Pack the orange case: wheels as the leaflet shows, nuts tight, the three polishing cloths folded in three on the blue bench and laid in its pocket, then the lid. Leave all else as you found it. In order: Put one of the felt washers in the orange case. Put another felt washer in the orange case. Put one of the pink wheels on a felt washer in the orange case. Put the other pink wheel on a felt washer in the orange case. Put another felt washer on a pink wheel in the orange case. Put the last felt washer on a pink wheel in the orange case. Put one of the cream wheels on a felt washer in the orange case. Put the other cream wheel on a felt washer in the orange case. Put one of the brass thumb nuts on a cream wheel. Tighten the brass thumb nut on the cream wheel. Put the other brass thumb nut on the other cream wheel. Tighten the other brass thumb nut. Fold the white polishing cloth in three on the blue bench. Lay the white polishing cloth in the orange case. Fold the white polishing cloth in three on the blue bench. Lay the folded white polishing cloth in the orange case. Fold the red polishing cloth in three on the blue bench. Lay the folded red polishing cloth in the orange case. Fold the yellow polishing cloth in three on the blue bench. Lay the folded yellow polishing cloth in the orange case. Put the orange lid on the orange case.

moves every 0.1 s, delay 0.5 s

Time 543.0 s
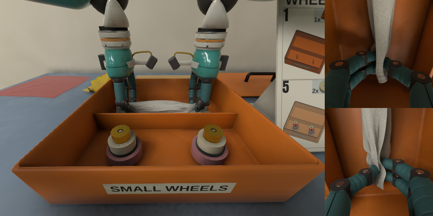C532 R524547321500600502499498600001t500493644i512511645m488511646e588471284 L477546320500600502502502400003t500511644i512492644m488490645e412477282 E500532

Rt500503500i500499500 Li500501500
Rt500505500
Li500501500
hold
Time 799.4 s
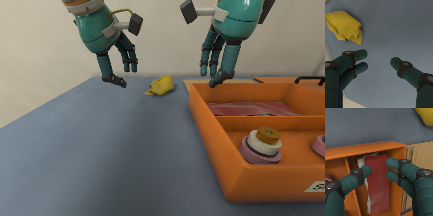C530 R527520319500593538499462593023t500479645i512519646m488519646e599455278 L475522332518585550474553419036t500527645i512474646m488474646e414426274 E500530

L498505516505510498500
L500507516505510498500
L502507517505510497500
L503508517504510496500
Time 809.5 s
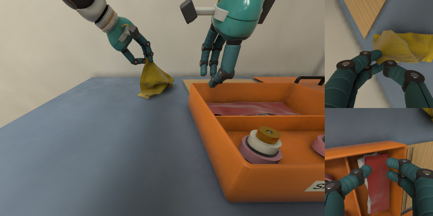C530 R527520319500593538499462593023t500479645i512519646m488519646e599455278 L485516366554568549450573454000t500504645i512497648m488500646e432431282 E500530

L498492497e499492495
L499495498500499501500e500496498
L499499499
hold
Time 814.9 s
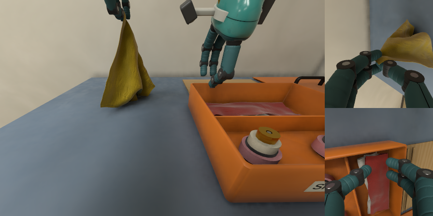C530 R527520319500593538499462593023t500479645i512519646m488519646e599455278 L474486345503571570498570429000t500504645i512497648m488499646e418412265 E500530

L501478495497501500500e499492491
L502479495497501500500
L501481495497500500500
L501482496498500500500
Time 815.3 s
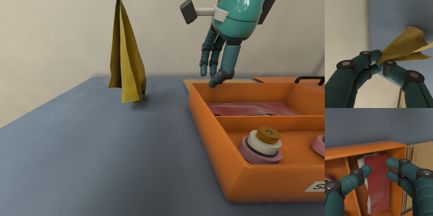C530 R527520319500593538499462593023t500479645i512519646m488519646e599455278 L474477341503575567497567425000t500504645i512497648m488499646e417408261 E500530

L501483496498501500500
L501485496498501500500
L501487497498500500500
L500488498498500500500
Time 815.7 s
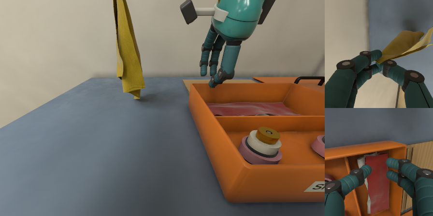C530 R527520319500593538499462593023t500479645i512519646m488519646e599455278 L475467339503578563497563423000t500504645i512497648m488499646e416405257 E500530

L501489498
L500491498499500500500
L500493498
L500494498
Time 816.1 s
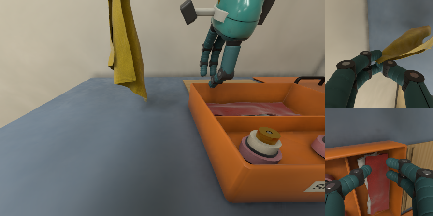C530 R527520319500593538499462593023t500479645i512519646m488519646e599455278 L475460337504579561496561421000t500504645i512497648m488499646e415404255 E500530

L501495499499500500500
hold
L500500500
hold
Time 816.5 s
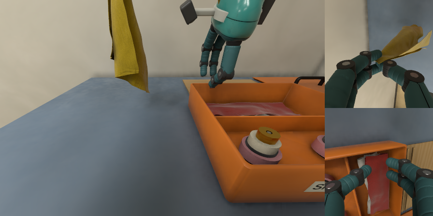C530 R527520319500593538499462593023t500479645i512519646m488519646e599455278 L476456336504581559496559419000t500503645i512497648m488499646e415403255 E500530

hold
hold
hold
hold
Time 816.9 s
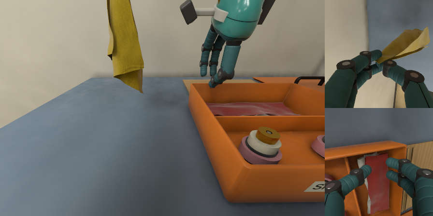C530 R527520319500593538499462593023t500479645i512519646m488519646e599455278 L476454336504581558496558419000t500503645i512497648m488499646e416403254 E500530

hold
B499501500
B493505500
B483511500
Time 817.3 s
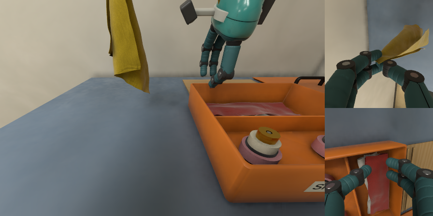C530 R527520319500593538499462593023t500479645i512519646m488519646e599455278 L476454336504581558496558419000t500503645i512497648m488499646e416403254 E500530

B472518501
B463524501
B456529501
B452532501
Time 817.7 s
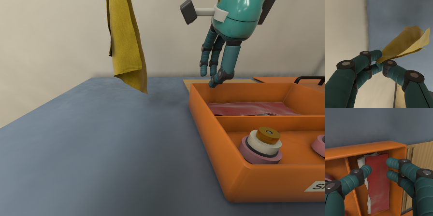C530 R527520319500593537499463593023t500479645i512519646m488519646e599455278 L476454336504581558496558419000t500503645i512497648m488499646e416403254 E500530

B450533501
B451533501
B453531500
B459527500
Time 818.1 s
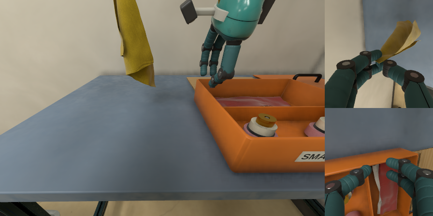C530 R526519315500593538499462593023t500479645i512519646m488519646e599454277 L474453333504581558496558419000t500503645i512497648m488499646e416402254 E500530

B466522501
B475516501
B486510500
hold
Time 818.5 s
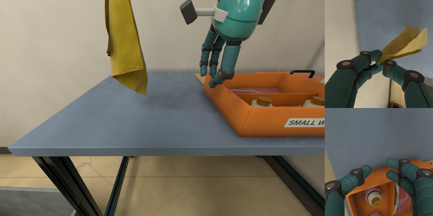C530 R525519316500593538499462593023t500479645i512519646m488519646e599455278 L474454333504581558496558419000t500503645i512497648m488499646e416402254 E500530

hold
hold
hold
hold
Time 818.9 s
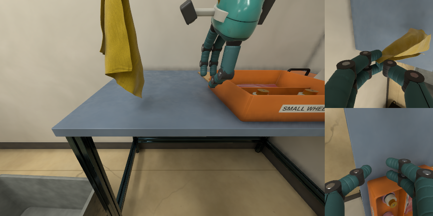C529 R527520317500593538499462593023t500479645i512519646m488519646e600456278 L476455334504581559496559419000t500503645i512497648m488499646e417404254 E500530

hold
hold
hold
hold
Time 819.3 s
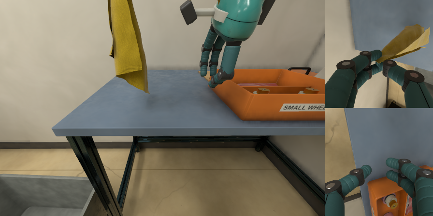C530 R528520317500593537499463593023t500479645i512519646m488519646e600456277 L477455335504581558496558419000t500503645i512497648m488499646e416403253 E500530

hold
hold
E502495
E509473
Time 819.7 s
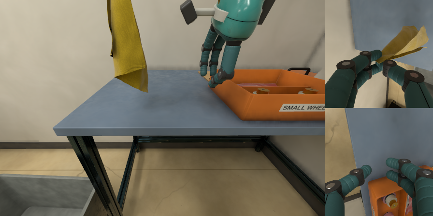C530 R528520318500593538499462593023t500479645i512519646m488519646e600456277 L477455335504581558496558419000t500503645i512497648m488499646e417403253 E500530

E518443
E525418
E527411
E523426
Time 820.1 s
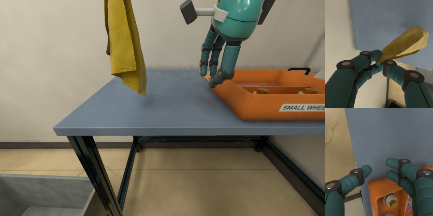C530 R528520318500593538499462593023t500479645i512519646m488519646e600456277 L477455335504581558496558419000t500503645i512497648m488499646e417403253 E500530

hold
hold
hold
hold
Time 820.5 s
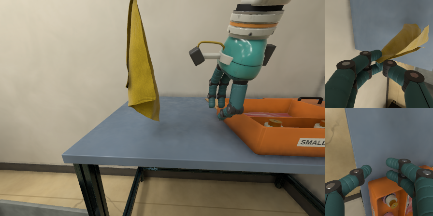C519 R532520316503593538505462593023t500479645i512519646m488519646e601456271 L482455336508581558491558419000t500503645i512497648m488499646e417403258 E505513

hold
hold
hold
hold
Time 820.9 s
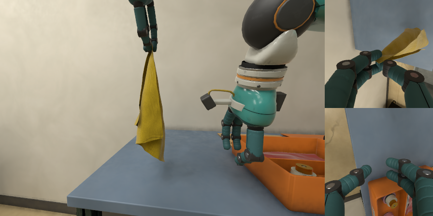C505 R536530315505593537512462592023t500479645i512519646m488519646e602466265 L488464339512581557485558420000t500503645i512497648m488499646e417413267 E508504

hold
hold
hold
hold
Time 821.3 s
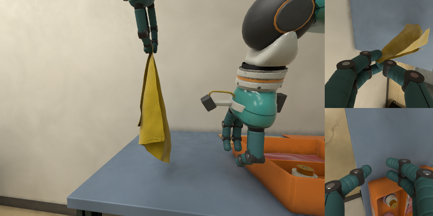C504 R537530315505593537512462592023t500479645i512519646m488519646e602466265 L488465339512581557485558420000t500503645i512497648m488499646e417413267 E508504

hold
hold
hold
hold
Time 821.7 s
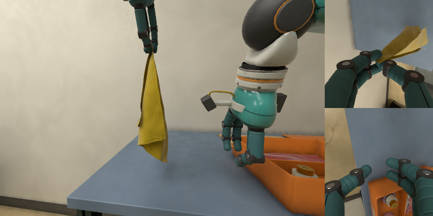C504 R537530315505593537512462592023t500479645i512519646m488519646e602466265 L488465339512581557485558420000t500503645i512497648m488499646e417413267 E508504

hold
hold
hold
hold
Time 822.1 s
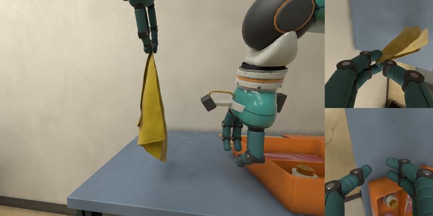C504 R537530315505593537512462592023t500479645i512519646m488519646e602466265 L488465339512581557485558420000t500503645i512497648m488499646e417413267 E508504

hold
hold
hold
hold
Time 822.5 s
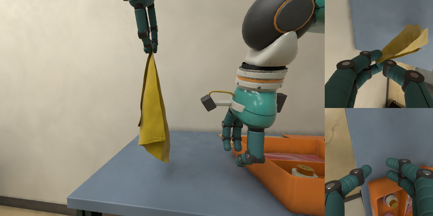C504 R537530315505593537512462592023t500479645i512519646m488519646e602466265 L488465339512581557485558420000t500503645i512497648m488499646e417413267 E508504

hold
hold
hold
hold
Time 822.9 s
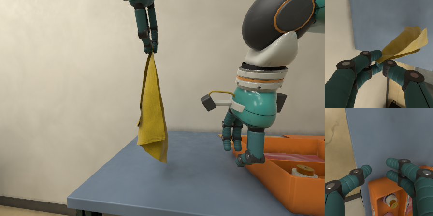C504 R537530315505593537512462592023t500479645i512519646m488519646e602466265 L488465339512581557485558420000t500503645i512497648m488499646e417413267 E508504

hold
hold
hold
hold
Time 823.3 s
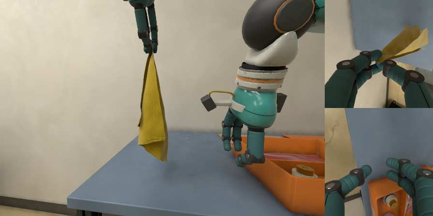C504 R537530315505593537512462592023t500479645i512519646m488519646e602466265 L488465339512581557485558420000t500503645i512497648m488499646e417413267 E508504

hold
hold
hold
hold
L500500500500499501500
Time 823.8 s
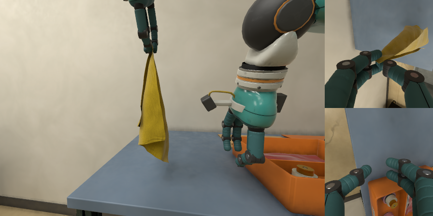C504 R537530315505593537512462592023t500479645i512519646m488519646e602466265 L488465339512581557485558420000t500503645i512497648m488499646e417413267 E508504

L500500500500499502500
L501500500501498503500
L501500500501497504500
L501500500501496505500
L501500500501495506500
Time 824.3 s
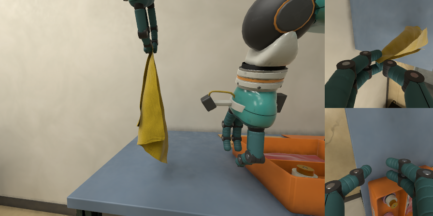C504 R537530315505593537512462592023t500479645i512519646m488519646e602466265 L488465339511581557485558420000t500503645i512497648m488499646e418413267 E508504

L501500499501495506500
L501500499501495506500
L501500500502495506500
L501500500502496507500
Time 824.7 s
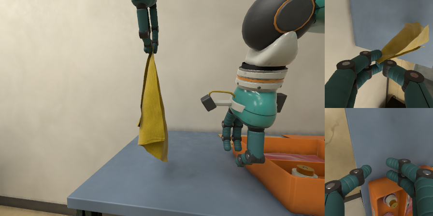C504 R537530315505593537512462592023t500479645i512519646m488519646e602466265 L488465339504581559485558420000t500503645i512497648m488499646e422412267 E508504

L501500500501496507500
L501500500501495506500
L501500500501496505500
L501500500501497505500
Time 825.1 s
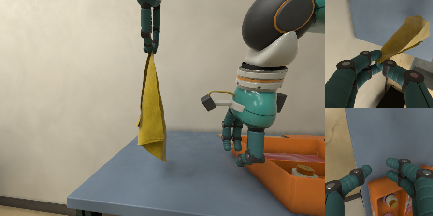C504 R537530315505593537512462592023t500479645i512519646m488519646e602466265 L488465339492580560485559420000t500503645i512497648m488499646e429410266 E508504

L501500500501497504500
hold
L500500500500499501500
hold
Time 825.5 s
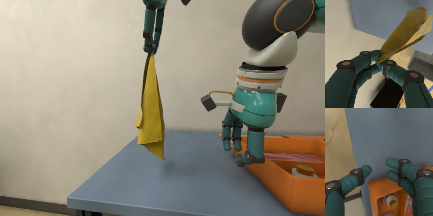C504 R537530315505593537512462592023t500479645i512519646m488519646e602466265 L488465339482578560485558420000t500503645i512497648m488499646e434410266 E508504

hold
hold
hold
hold
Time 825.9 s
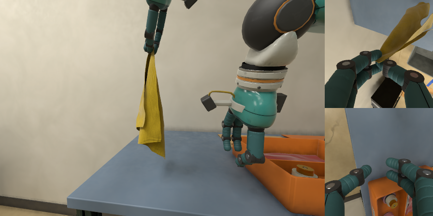C504 R537530315505593537512462592023t500479645i512519646m488519646e602466265 L488464339476576560485558420000t500503645i512497648m488499646e439409266 E508504

hold
hold
hold
hold
hold
